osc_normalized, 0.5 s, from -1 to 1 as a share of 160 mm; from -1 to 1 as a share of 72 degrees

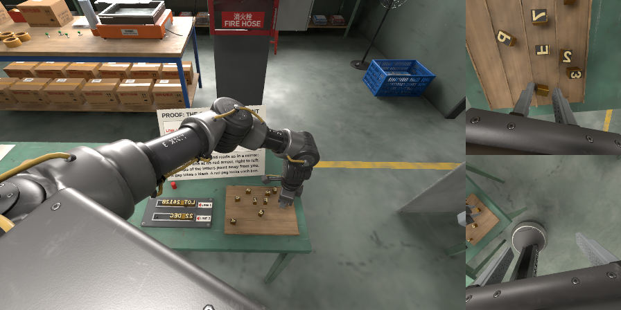R 440 -317 395, 0 0 -100, 0 -100 0, 110. L 538 40 31, 0 0 -100, 99 14 0, 33. Base. Head 28 50. Camera 118 36 744, 57 30 -77, 47 -88 0

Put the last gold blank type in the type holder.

[0.000, 0.000, 0.000, 0.000, 0.000, 0.000, -1.00, 0.002, 0.000, -0.025, 0.000, 0.000, 0.000, 0.82, 0.000, 0.000, 0.000, 0.000, 0.000]
